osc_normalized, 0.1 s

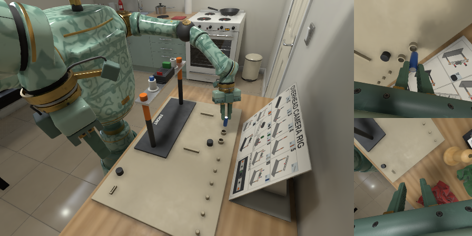R 434 -406 373, 7 12 -99, 90 -44 1, 30. L 616 85 109, 16 -28 -95, 88 48 1, 17. Base. Camera 677 -558 632, -33 69 -64, 92 38 -5

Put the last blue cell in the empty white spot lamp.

[0.000, 0.000, 0.000, 0.000, 0.000, 0.000, 0.46, -0.017, 0.062, 0.128, 0.004, -0.003, -0.061, 0.86, 0.000, 0.000, 0.000]
